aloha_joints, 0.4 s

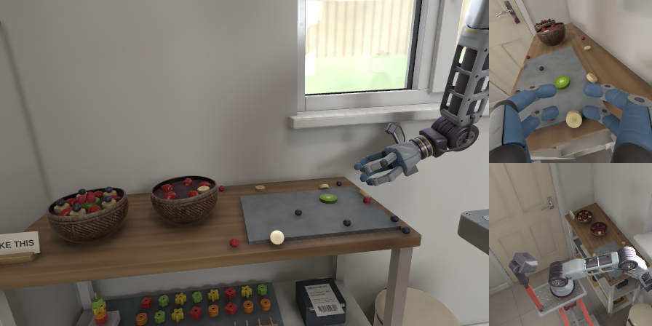R joints 115 68 91 63 73 -56, 197 -551 65, 90 -9 -42, -19 -96 -20, 35, tips 18 -26 131, 18 26 131, -18 26 130, -18 -26 130. Torso joints 523. Camera 559 118 329, -8 -95 -29, -99 10 -5
[2.005, 1.184, 1.587, 1.107, 1.283, -0.983, 0.28, 0.018, -0.026, 0.131, 0.018, 0.026, 0.131, -0.018, 0.026, 0.130, -0.018, -0.026, 0.130, 0.523]

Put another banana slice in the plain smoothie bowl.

[2.004, 1.233, 1.553, 1.100, 1.278, -1.056, 0.28, 0.018, -0.025, 0.131, 0.018, 0.025, 0.131, -0.018, 0.026, 0.130, -0.018, -0.026, 0.130, 0.523]
